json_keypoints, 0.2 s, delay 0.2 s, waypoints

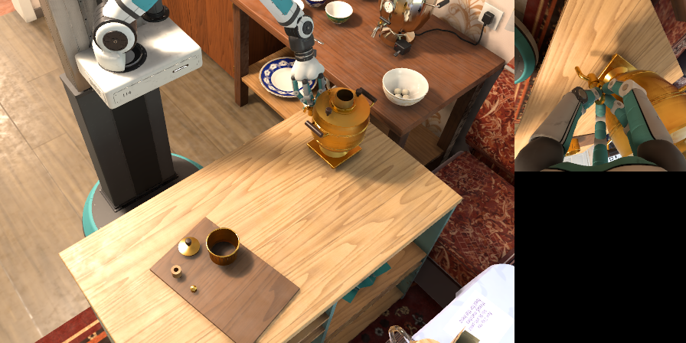R 397 470 136, 39 1 -92, 88 -29 37, 10, tips 0 -9 148, 18 -6 147, 7 9 148, -10 14 147, -16 -6 147. Base. Camera 1251 -443 1373, -47 38 -80, 61 79 2
{"arm": {"points": [349.9, 469.2, 246.9, 383.5, 474.5, 130.9, 409.5, 465.8, 141.8], "thumb": [0.0, -9.2, 147.6], "index": [18.4, -6.1, 147.0], "middle": [6.8, 9.3, 147.8], "ring": [-9.8, 14.5, 147.0], "little": [-15.9, -6.1, 147.2]}, "base": [0.0, 0.0, 0.000]}

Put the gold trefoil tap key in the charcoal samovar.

{"arm": {"points": [350.2, 465.7, 249.9, 387.8, 471.8, 135.7, 405.7, 466.8, 143.1], "thumb": [0.0, -2.5, 142.1], "index": [7.8, -2.4, 141.3], "middle": [0.6, 0.3, 140.2], "ring": [-2.8, 4.5, 141.0], "little": [-4.9, -1.1, 141.2]}, "base": [-0.2, -0.1, -0.001]}
